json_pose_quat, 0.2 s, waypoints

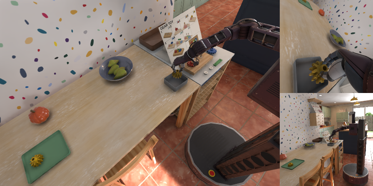R 506 94 126, 0 0 -100, 72 69 0, 18, tips 13 24 104, 20 54 105, 5 54 105, -9 36 47, -18 35 43. Base. Camera 54 605 809, 54 -25 -81, -55 -83 -11
{"arm": {"position": [0.506, 0.094, 0.126], "rotation": [0.000, 0.392, 0.920, -0.001], "gripper": 0.018, "thumb": [0.013, 0.024, 0.104], "index": [0.020, 0.054, 0.105], "middle": [0.005, 0.054, 0.105], "ring": [-0.009, 0.036, 0.047], "little": [-0.018, 0.035, 0.043]}, "base": [0.000, 0.000, 0.000]}

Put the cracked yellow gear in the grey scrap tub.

{"arm": {"position": [0.505, 0.100, 0.105], "rotation": [0.001, 0.363, 0.932, 0.003], "gripper": 0.002, "thumb": [0.014, 0.034, 0.101], "index": [0.019, 0.048, 0.104], "middle": [0.005, 0.051, 0.103], "little": [-0.018, 0.035, 0.042]}}
